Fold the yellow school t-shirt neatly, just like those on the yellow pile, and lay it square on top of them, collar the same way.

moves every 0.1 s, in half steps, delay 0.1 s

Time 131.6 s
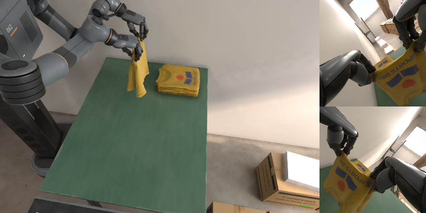C551 R470640438518597515596479517001t520535624i524553626m506552625r487548621e414585338 L475640472521598497403521514000t509464623i524449625m506444627r487453621e382661499

hold
L500500502
hold
hold
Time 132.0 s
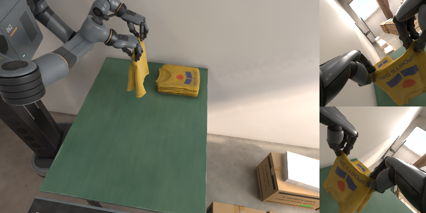C551 R470640437518597515596479517001t520535624i524553626m506552625r487548621e414585338 L474640472521598497403521514000t509464623i524449625m506444627r487453621e382662493

hold
hold
hold
hold
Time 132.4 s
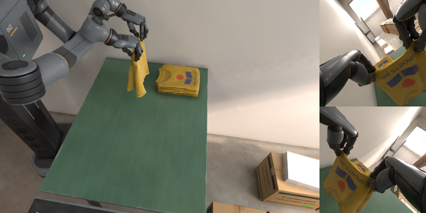C551 R470640437518597515596479517001t520535624i524553626m506552625r487548621e414585338 L475640472521598497403521514000t509464623i524449625m506444627r487453621e382662493

L500500502
R503498507 L503500509
R508498512 L507498518e504496521
R513498519500500498500 L512498523e506494532
R515500521 L516498523500500498500e506494534
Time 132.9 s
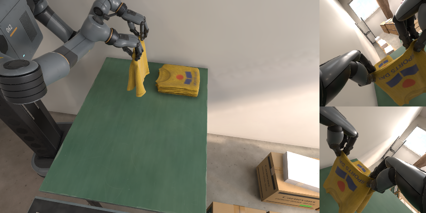C551 R470639439518597515596479517001t520535624i524553626m506552625r487548621e415585339 L475640473521598497403521514000t509464623i524449625m506444627r487453621e382661495

R514500523 L516498523e504492535
R516498521500500498500 L516498523498498498500e505492527
R516498521 L518498524
R518500522500498498500 L520500524
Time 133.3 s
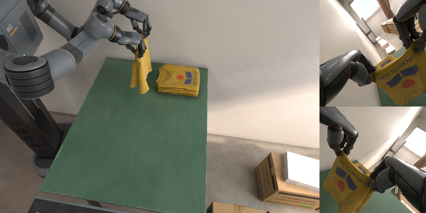C551 R474639444519597516596478517001t520535624i524553626m506552625r487548621e418586344 L479640478522598497403522513000t509464623i524449625m506444627r487453621e383660501

R520498522 L520500524500498498500
R521500520500498498500 L520500524
R519500520 L520498522500498498500
R519500518500500498500 L521498520
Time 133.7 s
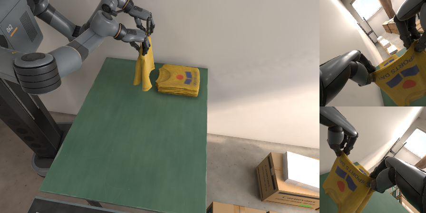C551 R478639448520597516596477518001t520535624i524553626m506552625r487548621e420587349 L483640483523597498403523512000t509463623i524449625m506444627r487453621e385658503

R521500516 L521500520498500498500
R522502514500498498500 L521504518498498498500
R520506514 L520508516500498498500
R520512512500498498500 L520510514500498498500
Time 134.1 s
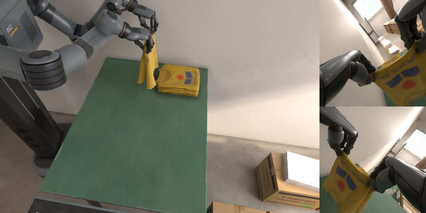C551 R482640452521596516595476518001t520535624i524553626m506552625r487548621e422588353 L488640487524597497404524511000t509463623i524449625m506444627r487453621e386657504

R519514509 L518512511
R517516507500498498500e504504511 L518514511500500498500
R517514507 L517514509500500498500
R515512507500500498500 L513512506500498498500
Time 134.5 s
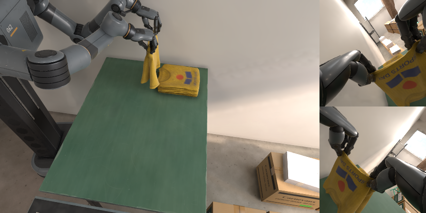C551 R486643455522596517595475519001t520535624i524553626m506552625r487548621e423590356 L492643490525597498404525510000t509463623i524449625m506444627r487453621e387657505

L508506503
R502502498
hold
hold
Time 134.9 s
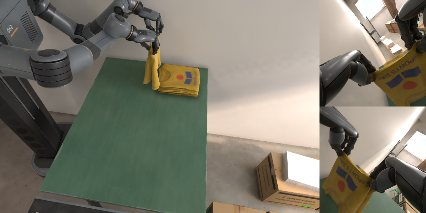C551 R488644456523596517595474519001t520535624i524553626m506552625r487548621e424591357 L494645491526597498404526509000t509463623i524449625m506444627r487453621e387657505

L500500502
hold
hold
hold
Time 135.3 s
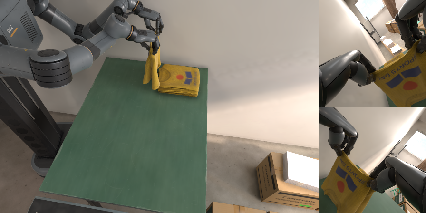C551 R488644456523596517595474519001t520535624i524553626m506552625r487548621e424591357 L494645491526597498404526509000t509463623i524449625m506444627r487453621e387657505

hold
hold
hold
hold
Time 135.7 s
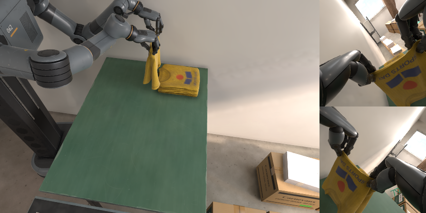C551 R488644456523596517595474519001t520535624i524553626m506552625r487548621e424591357 L494645491526597498404526509000t509463623i524449625m506444627r487453621e387657505

hold
R504506499 L504506501
R509514497 L508512499
R511518498 L513516498
R515518497 L514518499
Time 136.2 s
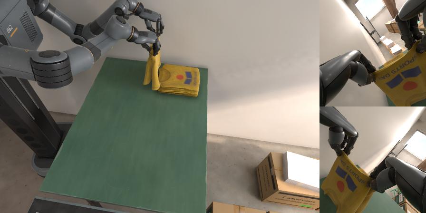C551 R489646456523596517595474519001t520535624i524553626m506552625r487548621e424592358 L494646491526597498404526509000t509463623i524449625m506444627r487453621e387657505

R517518497 L516518499
R519516495 L519516497
R521516496 L521516498
R523516496 L523516498
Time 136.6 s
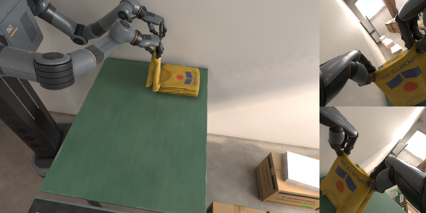C551 R493650455523596517595474519001t520535624i524553626m506552625r487548621e424594359 L498650490526597498404526509000t509463623i524449625m506444627r487453621e387657504

R525518496 L527516497
R525514494 L527514497
R515508495 L516510499
hold
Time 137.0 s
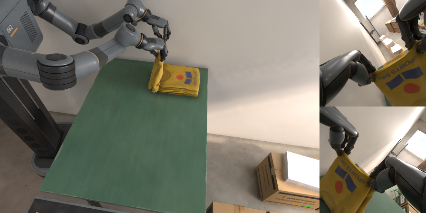C551 R499653454523596517595474519001t520535624i524553626m506552625r487548621e425597361 L504654489525597498404526509000t509463623i524449625m506444627r487453621e390655503

R500500500
hold
hold
L500500500
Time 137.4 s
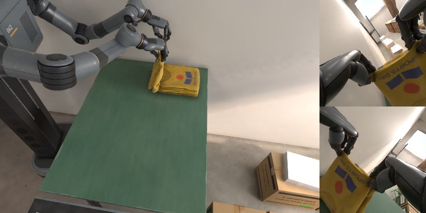C551 R499653455523596517595474519001t520535624i524553626m506552625r487548621e425597361 L504654489526597498404526509000t509463623i524449625m506444627r487453621e390655503

hold
hold
R509504497e501494504 L508504499
R521512496 L521512498
R529516495 L531516497
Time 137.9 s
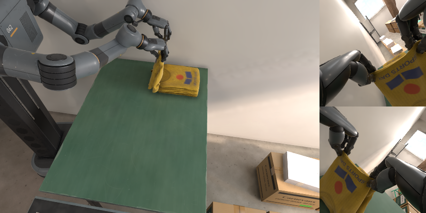C551 R499654454523596517595474519001t520535624i524553626m506552625r487548621e425597361 L504654489526597498404526509000t509463623i524449625m506444627r487453621e390655503

R531518495 L533518496
R529518495 L529518495
R527518495 L527516497
R527516495 L527516497
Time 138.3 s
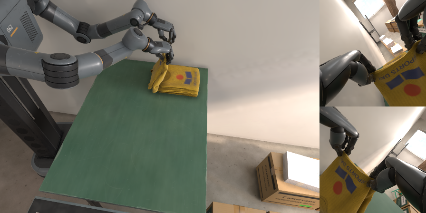C551 R506657454522596517595474519001t520535624i524553626m506552625r487548621e426599364 L511658488525597498404525509000t509463623i524449625m506444627r487453621e394652502

R527516495 L527518497
R527518495 L527520497
R527520495 L527518497
R525518494 L527516497
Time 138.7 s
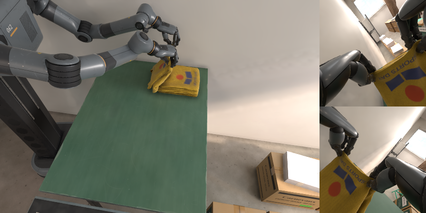C551 R512661453522596517595474519001t520535624i524553626m506552625r487548621e426602367 L517662488525597498404526509000t509463623i524449625m506444627r487453621e397649501

R523516494 L525516496
R523514494 L523514496
R523514494 L521514496
R521514496e503504519 L521514496
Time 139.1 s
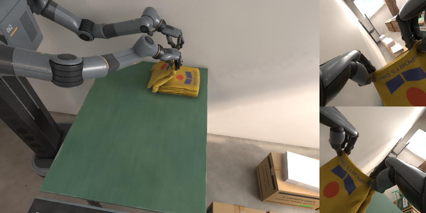C551 R517665452523596517595474519001t520535624i524553626m506552625r487548621e426604371 L522665487526597498404526509000t509463623i524449625m506444627r487453621e400646499

R519514495 L521514498
R519510497 L518512499498500500500
R517510495 L514510499
R511506498 L511506498
